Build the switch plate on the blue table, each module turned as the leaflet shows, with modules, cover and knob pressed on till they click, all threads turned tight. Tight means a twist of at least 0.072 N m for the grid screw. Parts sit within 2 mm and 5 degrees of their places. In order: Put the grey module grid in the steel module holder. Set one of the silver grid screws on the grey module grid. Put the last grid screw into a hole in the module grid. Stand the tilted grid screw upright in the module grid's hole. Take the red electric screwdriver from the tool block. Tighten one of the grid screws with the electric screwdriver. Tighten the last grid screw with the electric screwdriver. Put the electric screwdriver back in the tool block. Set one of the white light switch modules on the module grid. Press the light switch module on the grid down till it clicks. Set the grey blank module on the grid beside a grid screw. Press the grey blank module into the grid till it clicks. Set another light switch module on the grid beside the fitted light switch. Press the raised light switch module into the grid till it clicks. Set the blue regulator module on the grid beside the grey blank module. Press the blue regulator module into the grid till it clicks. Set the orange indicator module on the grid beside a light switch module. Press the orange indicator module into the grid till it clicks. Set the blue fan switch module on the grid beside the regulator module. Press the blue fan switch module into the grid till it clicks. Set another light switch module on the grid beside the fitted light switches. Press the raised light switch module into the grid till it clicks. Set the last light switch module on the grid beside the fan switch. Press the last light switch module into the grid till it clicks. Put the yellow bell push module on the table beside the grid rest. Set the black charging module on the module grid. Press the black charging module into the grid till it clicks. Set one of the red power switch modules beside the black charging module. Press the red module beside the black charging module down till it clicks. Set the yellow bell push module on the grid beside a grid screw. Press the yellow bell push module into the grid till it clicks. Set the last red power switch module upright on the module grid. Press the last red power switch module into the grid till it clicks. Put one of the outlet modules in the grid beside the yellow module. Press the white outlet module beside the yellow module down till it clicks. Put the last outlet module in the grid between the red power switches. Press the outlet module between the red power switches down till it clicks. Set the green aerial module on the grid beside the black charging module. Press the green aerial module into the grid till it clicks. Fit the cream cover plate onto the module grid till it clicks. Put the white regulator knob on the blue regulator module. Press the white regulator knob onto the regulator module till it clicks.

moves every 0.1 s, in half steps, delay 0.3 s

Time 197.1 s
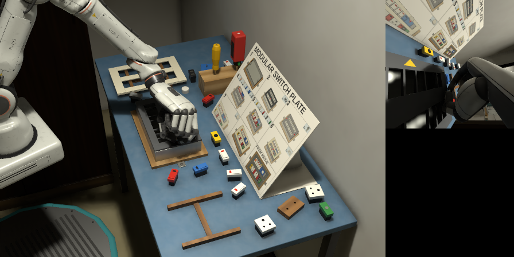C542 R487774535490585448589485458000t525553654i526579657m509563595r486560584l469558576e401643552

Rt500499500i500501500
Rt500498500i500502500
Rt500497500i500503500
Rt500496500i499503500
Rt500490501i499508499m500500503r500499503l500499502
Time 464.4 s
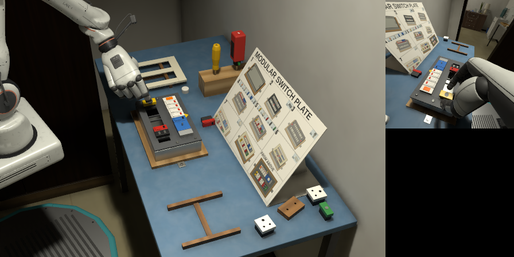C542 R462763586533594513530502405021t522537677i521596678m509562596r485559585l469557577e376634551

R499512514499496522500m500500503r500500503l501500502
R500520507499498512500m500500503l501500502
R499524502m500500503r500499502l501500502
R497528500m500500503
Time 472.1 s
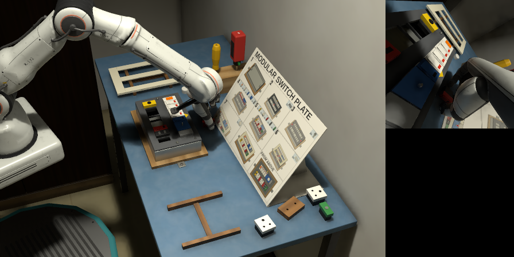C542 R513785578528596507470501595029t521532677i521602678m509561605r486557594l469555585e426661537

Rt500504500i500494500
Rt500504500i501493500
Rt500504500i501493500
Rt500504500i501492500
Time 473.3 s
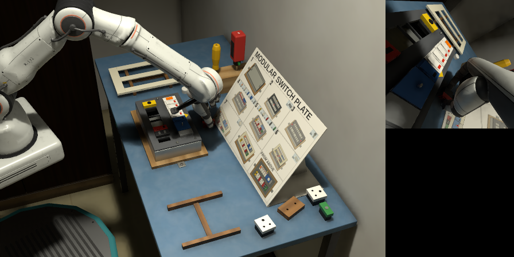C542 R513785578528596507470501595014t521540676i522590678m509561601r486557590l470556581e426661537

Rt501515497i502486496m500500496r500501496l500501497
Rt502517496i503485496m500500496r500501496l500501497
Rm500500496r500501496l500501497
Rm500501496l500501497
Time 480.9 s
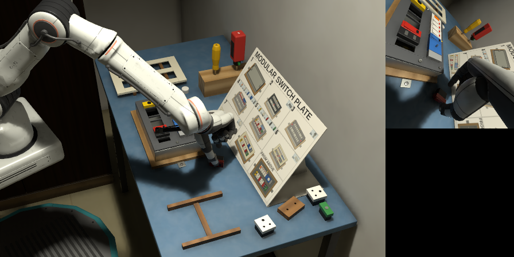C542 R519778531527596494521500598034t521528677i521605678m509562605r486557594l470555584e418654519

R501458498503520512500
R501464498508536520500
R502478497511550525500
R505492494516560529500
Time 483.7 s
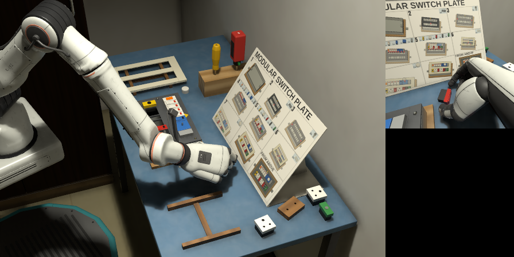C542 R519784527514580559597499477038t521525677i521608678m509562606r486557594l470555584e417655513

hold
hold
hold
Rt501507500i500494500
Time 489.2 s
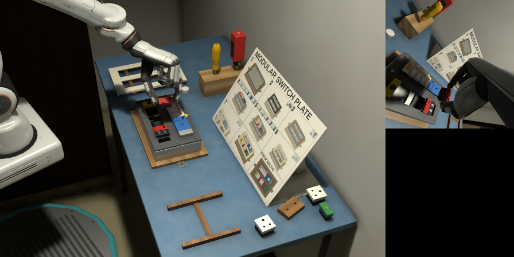C542 R477750563513584448598498521023t521535677i522596678m509564589r485560580l469559573e368631539

R475552517482494497500
R490532500
hold
hold
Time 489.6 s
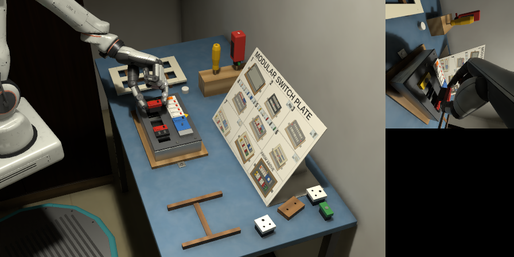C542 R468761571523568431595498530023t521535677i522596678m509564589r485560580l469559573e378635553

hold
hold
hold
R501500498
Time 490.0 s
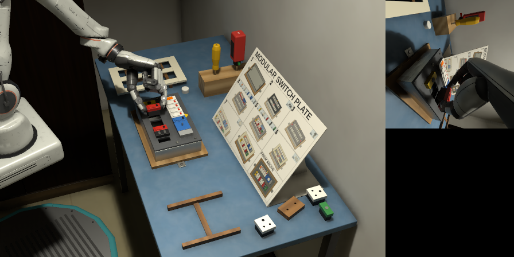C542 R468763571523568431595498530023t521535677i522596678m509564589r485560580l469559573e379635554

hold
hold
R500500497500498500500
hold
hold
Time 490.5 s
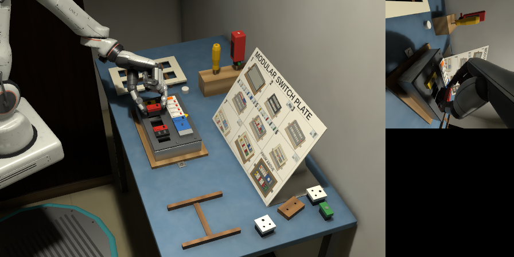C542 R468763571523568431595499530023t521535677i522596678m509564589r485560580l469559573e379635554

R500502500
R501508498497498500500
R501510498
R500510497
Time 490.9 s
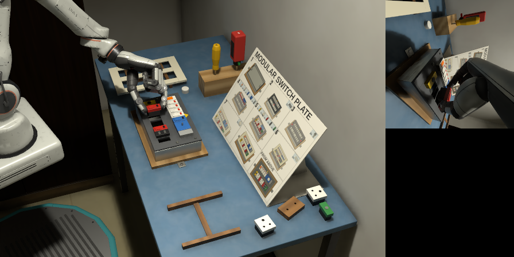C542 R468763570523568431595499531023t521535677i522596678m509564589r485560580l469559573e379635554

R500506497
R498504499
R498506499
R498508499
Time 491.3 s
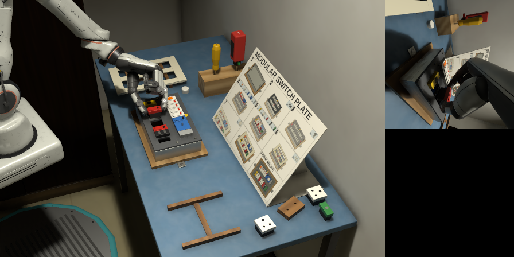C542 R468766570524567430595499531023t521535677i522596678m509564589r485560580l469559573e381636556

R500510497500498500500
R501512498
R500514500
R498512499
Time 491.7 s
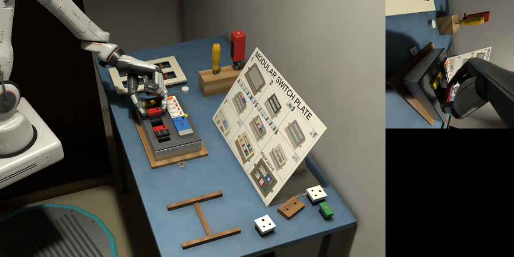C542 R468767570524567430595499532023t521535677i522596678m509564589r485560580l469559573e382637557

R500508497
Rt504516497r500501499
R500502497
hold
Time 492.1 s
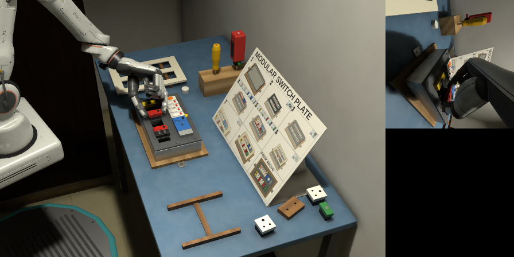C542 R469770570524567430595499532023t520536676i522596678m509564589r485560580l469559573e383637558

Rt502513497i501488497
R500498497t500505499i500495499
Rt499500500i500501500
R498496499t499499500
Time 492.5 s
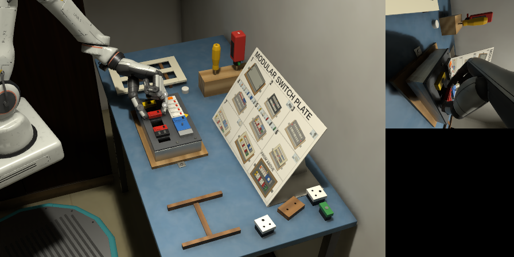C542 R468770570524567430595499532023t522536677i521596678m509564589r486561580l469559572e383638558

R498494499t500498500i501502500
R500480497t500498500
R500464497t500495500i500504500m500500501r500499501l500500501
R495464489515496506500t500491500i500509500m500499507r500499502l500500504
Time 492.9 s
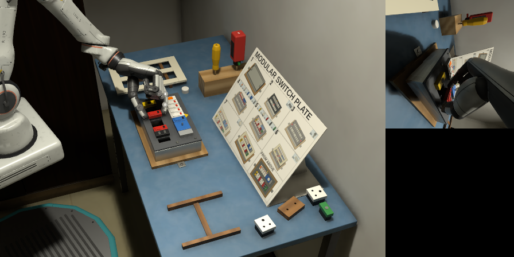C542 R468770570524567430595499532026t522534677i521599678m509564589r486561580l469559572e383637558

R490474480533492516500m500497510r500497509l500499505
R487482473542490521500t500495500i500505500m500497511r500498506l501498505
R487486473542488521500t500499500m499500509l502496506
R489490477536490519500m499501506r500500503l502497505
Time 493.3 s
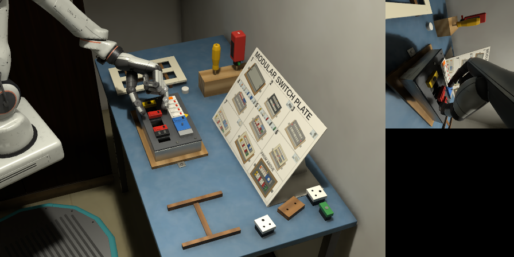C542 R467764569522576439594501535037t522526677i522606678m509562595r486559583l468559576e374633546

R492492484527494514500l501498504
R495496486522496511500m500500502r500500503l500500503
R495498486520496510500r500500503l500500502
R495496489517496510500r500500503
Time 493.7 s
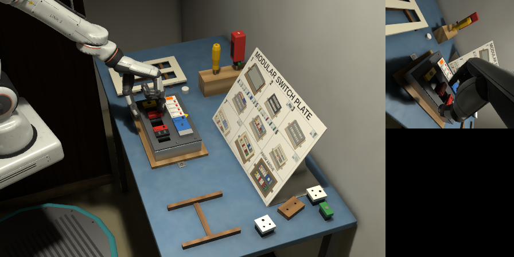C542 R465763566514592462590503542039t522525677i522608678m508562604r486558589l470555582e361631534

R496496492511496508500r500500503
R499498494508498506500r500499502
R499498494508498506500
R499500494508498506500
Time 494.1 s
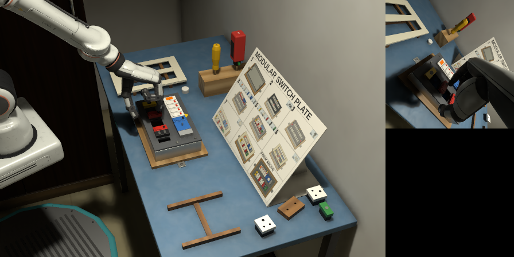C542 R463762564509596474589504546039t522525677i522608678m509561605r486558593l470555584e357631532

R496500495506500505500
R498500496506498505500
R499498494509498504500
R499498494508498506500
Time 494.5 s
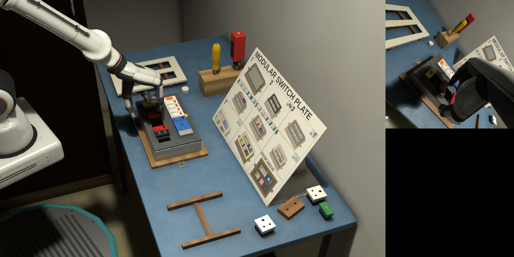C542 R463762564506598480588505547039t522525677i522608678m509561605r486557594l470555584e357631532

R496500495508498506500
R498500496509498504500
R497500493511498508500
R497500490515496511500
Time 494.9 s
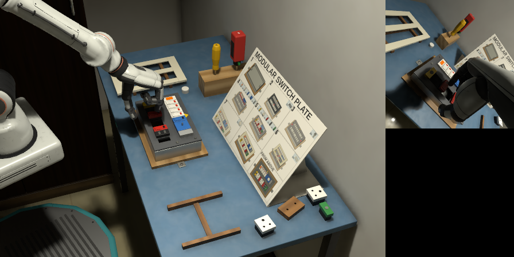C542 R463762563502599486587505549039t522525677i522608678m509561605r486557594l470555584e357631533

R500502490517494510500
R500502490519494511500
R497508490518496513500
R497518490516496512500
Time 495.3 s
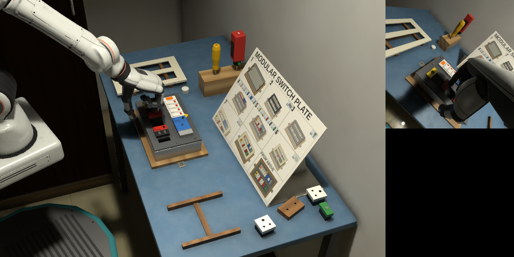C542 R462763562496600496585506552039t522525677i522608678m509561605r486557594l470555584e360631533

R499524492513498509500
R499526494
R497526498i499502501
R494524498i499504501
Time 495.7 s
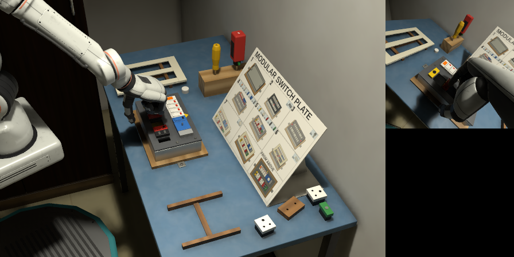C542 R461765561488599508583506555038t522525677i522606678m509561605r486557594l470555584e368631533

Ri499504501
Ri498505501
hold
R496506499i498505501
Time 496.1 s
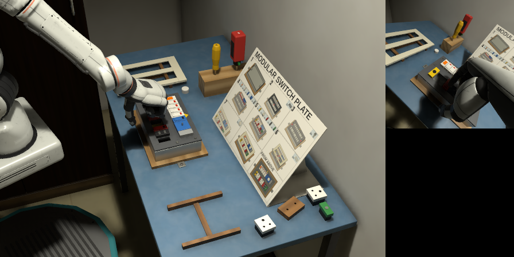C542 R461767561488599510584504555038t521525677i522606678m509561605r486557594l470555584e370631533

R497492498i498506501
R500476497
R501460498i500501500
R516450482497510500500i501497499
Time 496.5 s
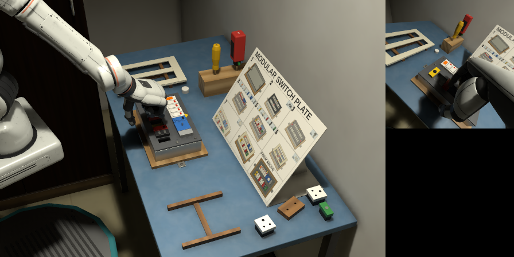C542 R461766560488599509583505555040t521525677i521610679m509561605r486557594l470555584e368631533

R541444453498524499500
R562450429498534499500
R576460412497542498500
R583468407495546496500
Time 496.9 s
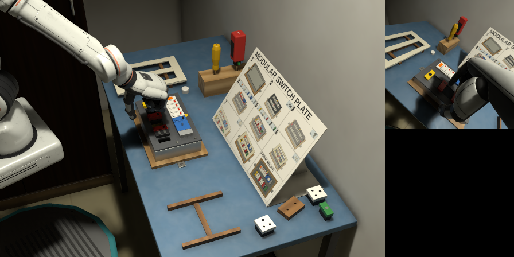C542 R465756556489599509588505547039t521525677i521609678m509561605r486557594l470555584e362631533

R585470406495548496500
R585474406494548495500
R585482406492548494500
R579490412492546494500
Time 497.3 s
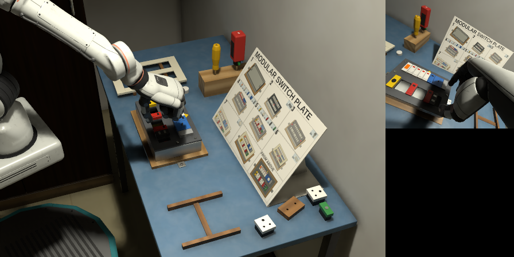C542 R483748536493599511599505516039t521525677i521608678m509561605r486557594l470555584e367631532

R576498416494544495500
R572504421492540497500
R571512423491540496500
R572518421491542496500
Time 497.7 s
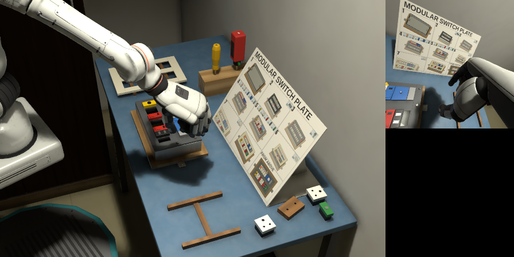C542 R501746517499599510598503481039t521525677i521608678m509561605r486557594l470555584e379633529

R573526420492542497500
R578532416491544499500
R578542416490544497500
R582548414490546497500
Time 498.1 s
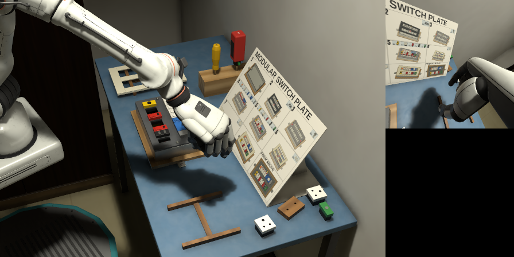C542 R517750499501600507588502452039t521525677i521608678m509561605r486557594l470555584e394638526

R580550414491544499500
R577550418491542499500
R570552425490540497500
R565556431491538499500
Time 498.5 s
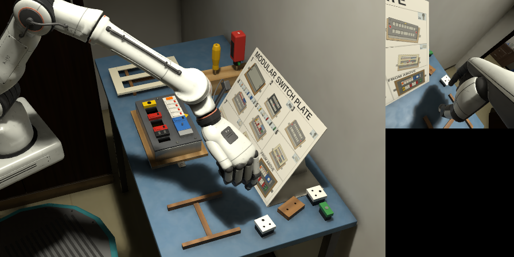C542 R535760480502600502567501426039t521525677i521608678m509561605r486557594l470555584e416652520

R549554449493528500500
R524548473494514498500
R507532490
R500512500497502498500
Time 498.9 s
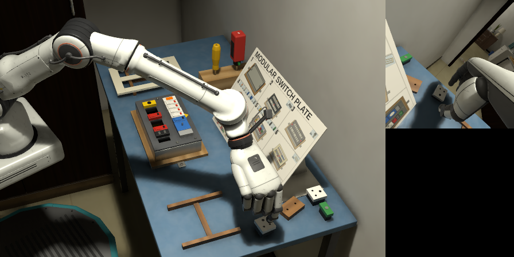C542 R549772466500600499545499411039t521525677i521608678m509561605r486557594l470555584e433673516

hold
hold
hold
hold
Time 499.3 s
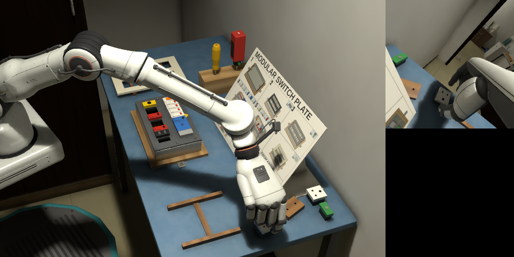C542 R550776464501600497542496409039t521525677i521608678m509561605r486557594l470555584e435676516

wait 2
R496498502
hold
R497496500
hold
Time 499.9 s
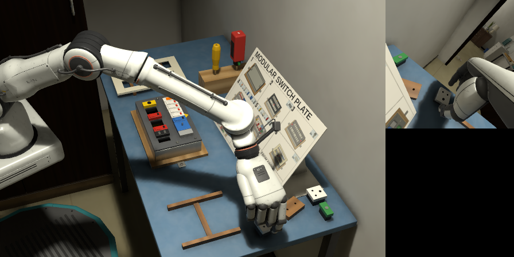C542 R550776464502600496542496410039t521525677i521608678m509561605r486557594l470555584e435676516

R497500500t500504500i500497500
R497510500t500505500i500495500
R497520500500498500500t500505500
R497522500t500505500i500496500
R497516500t500505500i500496500
